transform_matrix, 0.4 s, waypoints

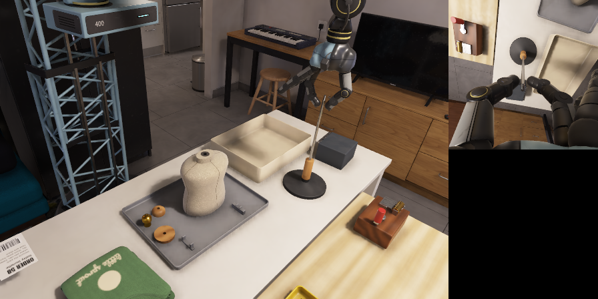R 935 139 321, 0 0 -100, -100 2 0, 13, tips 0 -19 175, 30 124 157, 0 17 178, -30 121 160. Camera 1141 -762 717, -43 71 -55, 84 54 4
matrix: -0.020 -1.000 0.002 0.935 -1.000 0.020 0.003 0.139 -0.004 -0.002 -1.000 0.321; gripper: 0.013; thumb: 0.000 -0.019 0.175; index: 0.030 0.124 0.157; middle: 0.000 0.017 0.178; ring: -0.030 0.121 0.160

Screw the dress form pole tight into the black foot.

matrix: -0.022 -1.000 0.003 0.935 -1.000 0.022 0.004 0.139 -0.004 -0.003 -1.000 0.319; gripper: 0.000; thumb: 0.000 -0.013 0.176; index: 0.030 0.124 0.158; middle: 0.000 0.009 0.178; ring: -0.030 0.125 0.156
